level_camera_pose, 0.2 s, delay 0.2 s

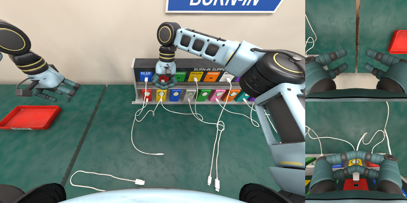R 52 336 358, -3 98 -21, -100 -3 0, 0, tips 19 -4 108, 19 5 109, -19 5 109, -19 -5 109. L -345 307 270, 0 100 0, -100 0 -1, 34, tips 19 25 110, 19 -25 109, -19 -25 109, -19 25 110. Base. Head 0 50. Camera 518, 0 77 64, 100 0 0
R513584339497598479400497500000t500500500i500500500m500500500r500500500 L414577317500600500400500499034t500500500i500500500m500500500r500500500 B500500500 E500500

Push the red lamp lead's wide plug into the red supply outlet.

R513584341497598479400497500000t500513487i500479477m500479477r500521477
